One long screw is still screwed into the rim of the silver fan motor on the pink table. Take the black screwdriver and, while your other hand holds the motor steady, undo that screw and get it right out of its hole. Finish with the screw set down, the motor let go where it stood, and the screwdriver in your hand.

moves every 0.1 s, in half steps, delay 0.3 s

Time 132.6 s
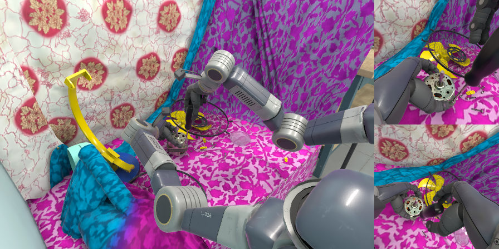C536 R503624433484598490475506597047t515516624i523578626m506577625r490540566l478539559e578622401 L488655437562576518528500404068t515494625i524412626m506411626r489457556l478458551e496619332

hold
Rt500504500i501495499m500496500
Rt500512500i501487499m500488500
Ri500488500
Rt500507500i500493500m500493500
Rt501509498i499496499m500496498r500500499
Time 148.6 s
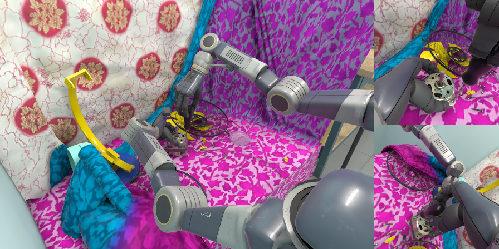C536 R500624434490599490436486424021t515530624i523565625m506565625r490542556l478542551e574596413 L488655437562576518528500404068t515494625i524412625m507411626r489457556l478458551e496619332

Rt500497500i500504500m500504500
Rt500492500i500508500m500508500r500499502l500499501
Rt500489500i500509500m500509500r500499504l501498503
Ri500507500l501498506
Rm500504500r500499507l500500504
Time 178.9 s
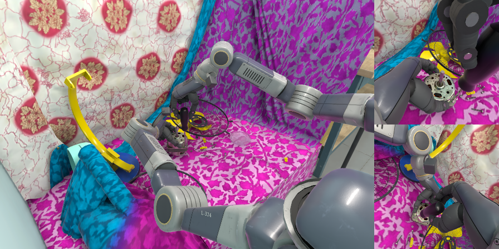C536 R497623430500600501400500499019t515530623i524565625m506562624r490542556l478541551e591607420 L488655437562576518528500404068t515494625i524412626m506411626r489457556l478458551e497618332

R518500499505440514500t501511497i498492498m500497499r500501500
R510500499504470508500t501509498i499494498m500498499
Rt501505499i499496499m500499500
Rt501504499m500499500l500500501
Ri499495499m500499500r500499501
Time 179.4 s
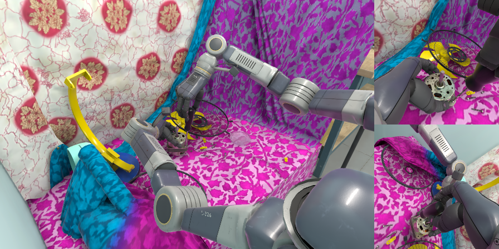C536 R501623430487599499433490426019t515530624i524565626m506562624r490543556l478542551e586601420 L488655437562576518528500404068t515494625i524412626m506411626r489457556l478458551e497618332

Rt500503499i499497499m500499500r500500501
Rt500501500i500499500m500500499r500500499l500500499
Rt500499500i500501500m500501500r500501499l500500499
Rt500498500i500503500m500503500
Rt500497500i500504500m500504500
Rt500494500i500506500m500508500r500499502l501500501
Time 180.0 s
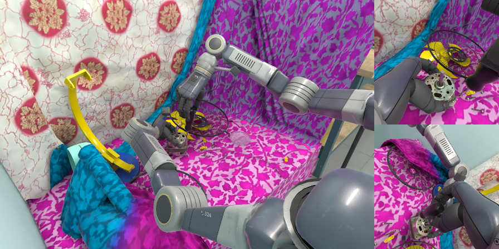C536 R502623430486599499436490424022t515528624i524566626m506563624r490543556l478542551e586601420 L488655437562576518528500404068t515494625i524412626m506411626r489457556l478458551e496618332

Rt500490500i500509500m500512500l501498503
Rm500510501r500498506l501498506
Rr500499503l500499503
Rr500498507l501498503
Rl501499503
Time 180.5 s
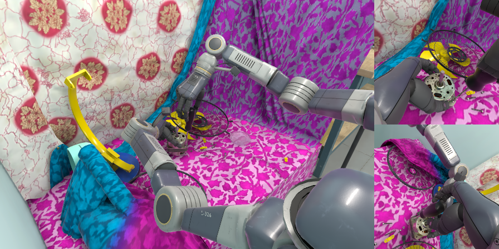C536 R502624430486599499436490424039t515520624i524575626m506574625r490542558l478541552e586601419 L488655437562576518528500404068t515494625i524412626m506411626r489457556l478458551e497618332

hold
hold
Rr500500501l500500502
hold
hold
R504500498496526500500
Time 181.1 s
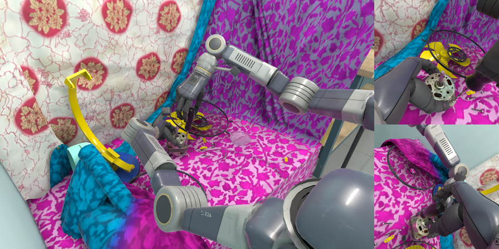C536 R502624430486599499436490424046t515516624i524577626m506577625r490540566l479539559e586601419 L488655437562576518528500404068t515494625i524412626m506411626r489457556l478458551e497618332

R506500498492558500500
R508498500490580499500e558558505
R504498498488594499500e556554501
R502498496486602499500
R500498496484604501500
R500498496484604501500
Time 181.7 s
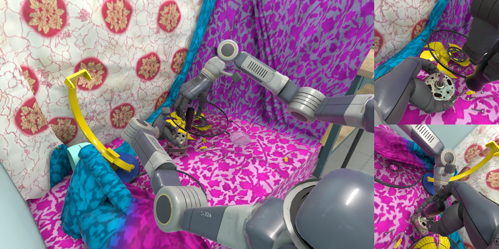C536 R503624431487599499408488462046t515516624i524578626m506577625r490540566l479539560e594610420 L488655437562576518528500404068t515494625i524412626m506411626r489457556l478458551e496618332

R500498496484604499500
R500498498484604499500
R500498500484606499500 Lt504457491i498521498
R500498498486596499500e435474480
R500498498490578497500
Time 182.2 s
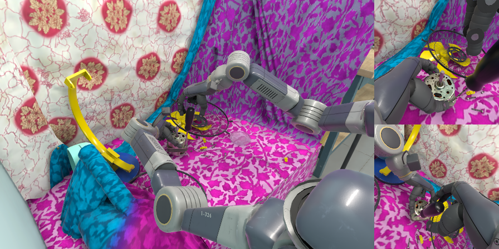C536 R502624430486599498419489558046t515516624i524578626m506577625r490540566l479539560e598619417 L488655437562576518528500404068t515494625i524412626m506411626r489457556l478458551e496619332

R502498498494550498500
hold
hold
Rt500501500i500498500m500498500
R502500498500500500500t500510500i500489500m500490500
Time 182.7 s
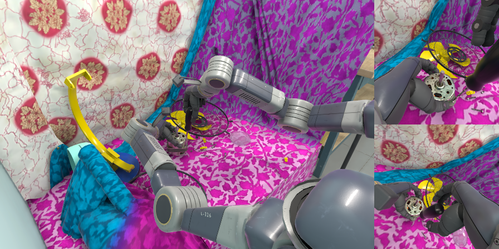C536 R502623430485599499475497597046t515516624i524578626m506577625r490540566l479539560e584615412 L488655437562576518528500404068t515494625i523412625m506411626r489457556l478458551e496618333

Rt500512500i500487500m500488500
Rt500511500i500492500m500489500
Rt500503500i500495499
Rm500499499
Rt502513496i499491497m500494497r500500498l500501499
